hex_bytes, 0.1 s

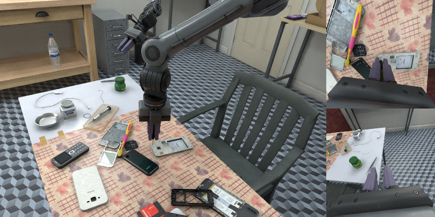R -177 459 1180, -58 57 -58, -71 0 71, 22. L -4 529 625, -1 100 0, 99 1 12, 10. Base. Camera 579, 3 56 83, 100 -5 0

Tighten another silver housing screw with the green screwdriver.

800800800800800800C418018018008147EF5AEFFF800800800
